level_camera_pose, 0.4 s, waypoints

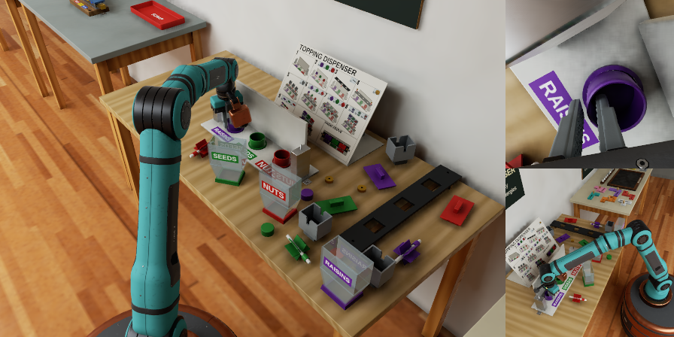R -125 963 1422, 0 100 1, 92 0 39, 15. Base. Camera 1000, -2 64 77, 100 4 0
R469741606500600501592500539015 B500500500

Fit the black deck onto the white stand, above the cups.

R470727603499600501590500543015
